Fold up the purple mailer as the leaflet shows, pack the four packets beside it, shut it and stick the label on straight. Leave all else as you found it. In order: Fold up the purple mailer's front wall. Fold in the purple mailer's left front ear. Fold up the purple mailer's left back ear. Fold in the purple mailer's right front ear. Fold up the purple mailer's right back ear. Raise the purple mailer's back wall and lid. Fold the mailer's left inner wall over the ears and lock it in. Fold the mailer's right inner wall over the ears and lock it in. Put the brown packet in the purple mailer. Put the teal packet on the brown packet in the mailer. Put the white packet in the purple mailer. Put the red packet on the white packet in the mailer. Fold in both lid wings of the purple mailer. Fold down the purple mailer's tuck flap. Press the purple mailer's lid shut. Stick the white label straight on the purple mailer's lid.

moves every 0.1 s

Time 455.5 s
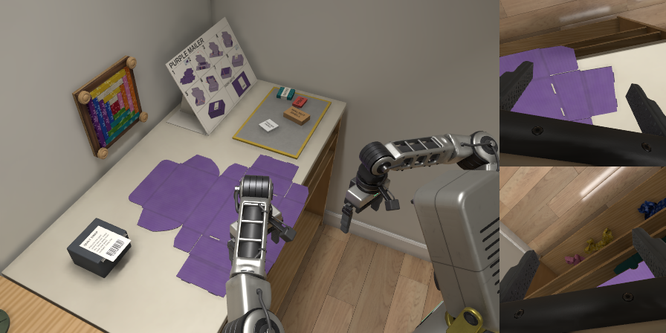C544 R568721425500600500422500437110e637678443 L499713392500600500422500437110e497670321

hold
R500498500 L500498500
R500493500e500493500 L500493500e500493500
R500486500e500485500 L500486500e500485500
R500480500e500480500 L500480500e500480500
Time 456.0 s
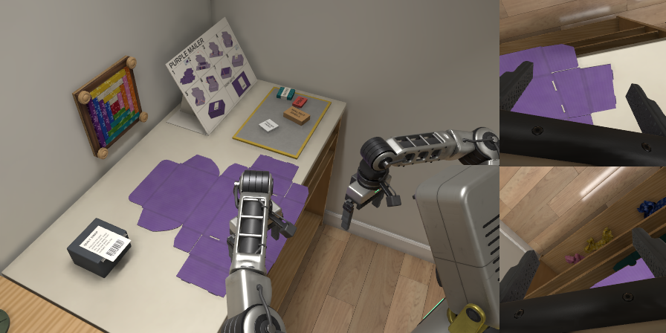C544 R568716425500600500422500437110e637675443 L499709392500600500422500437110e497666321

R500476500e500478499 L500476500e501479501
R500476500e499479499 L500476500e501479501
R500479500e499480500 L500479500e500480500
R500480500e500480500 L500480500e500480500
R500480500e500480500 L500480500e500480500
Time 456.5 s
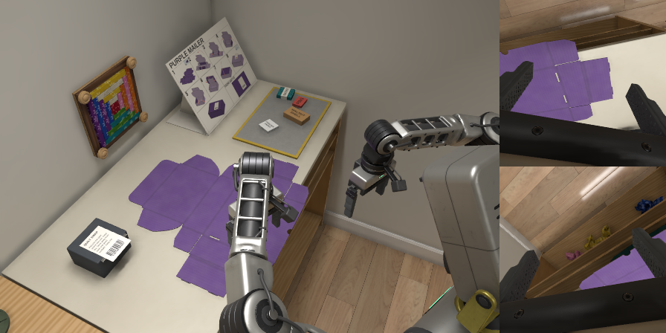C544 R568705425500600500422500437110e637663443 L499697392500600500422500437110e497655321

R500480500e500480500 L500480500e500480500
R500481500e500480500 L500480500e500480500
R500481500e500481500 L500481500e500480500
R500480500e500481500 L500481500e500480500
R500481500e500481500 L500481500e500481500
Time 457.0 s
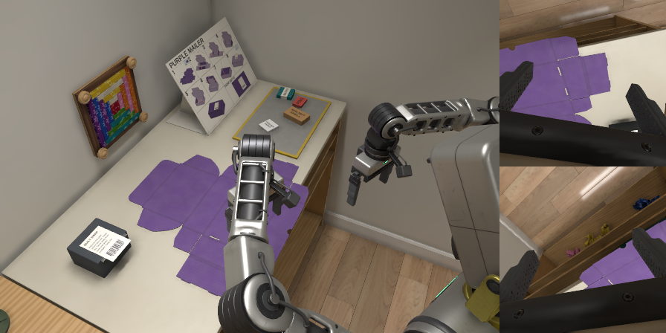C544 R568693425500600500422500437110e637652443 L499685392500600500422500437110e498644321

R500482500e500481500 L500481500e500481500
R500482500e500481500 L500482500e499481500
R500485500e500482501 L500485500e498481499
R500491500e500487501 L500491500e498487499
hold
